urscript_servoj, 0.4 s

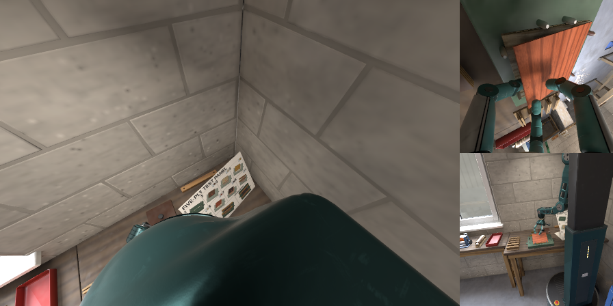R joints -32 6 76 -6 -76 -102, 322 230 81, -34 43 -84, -62 57 54, 40, tips 0 -29 153, 24 14 152, -25 14 152. Torso joints 835. Base. Camera 83 -46 968, 41 -37 -83, -66 -75 0
servoj([-0.5549, 0.1075, 1.3220, -0.1109, -1.3346, -1.7716])
rq_move(186)
set_thumb([0.000, -0.029, 0.153])
set_index([0.024, 0.014, 0.152])
set_middle([-0.025, 0.014, 0.152])
set_torso([0.835])
set_base([0.000, 0.000, 0.0000])

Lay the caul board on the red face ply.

servoj([-0.6080, 0.1753, 1.2048, -0.2183, -1.3561, -1.6618])
set_thumb([0.000, -0.028, 0.152])
set_middle([-0.024, 0.015, 0.153])
set_base([0.000, 0.000, -0.0001])
